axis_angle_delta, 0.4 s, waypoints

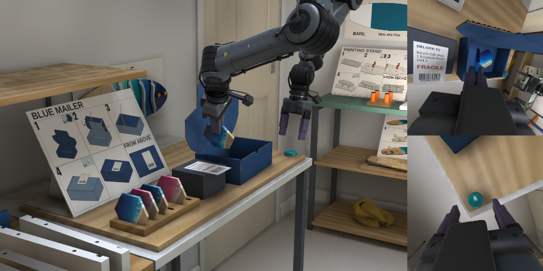R 115 -234 94, 12 17 -98, 82 -58 0, 78. L 301 122 194, 12 -52 -84, -24 -84 48, 7. Base. Camera -61 1681 589, 24 -94 -25, -97 -25 -1

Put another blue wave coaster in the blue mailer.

right position: 0.1 0.0 0.0
left position: -1.3 -8.9 -1.2; rotation: -0.96 0.28 0.06 9.0; gripper: 0.0
